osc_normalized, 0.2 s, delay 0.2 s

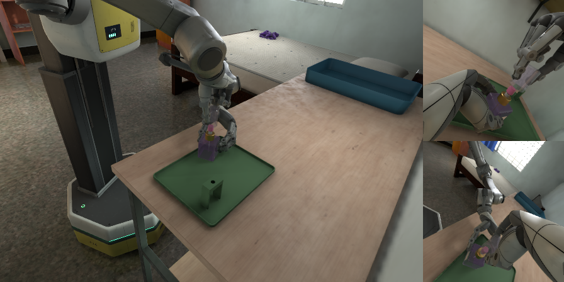R 534 -188 145, 0 1 -100, 13 99 1, 18, tips 14 25 134, 17 70 135, 7 49 67, -12 47 60. L 538 -178 50, -11 -92 -38, -99 12 0, 47, tips 13 -17 134, 25 -80 135, 7 -79 135, -10 -78 131. Camera 702 -732 478, -23 77 -59, 94 34 8

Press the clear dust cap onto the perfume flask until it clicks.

[-0.003, 0.003, -0.079, 0.000, 0.000, 0.000, 0.93, 0.000, 0.000, 0.000, 0.000, 0.000, 0.000, 0.000, 0.000, 0.000, 0.000, 0.000, 0.000, 0.000, -0.001, 0.000, 0.000, 0.000, 0.000, 0.38, 0.000, 0.000, 0.000, 0.000, 0.000, 0.000, 0.000, 0.000, 0.000, 0.000, 0.000, 0.000]
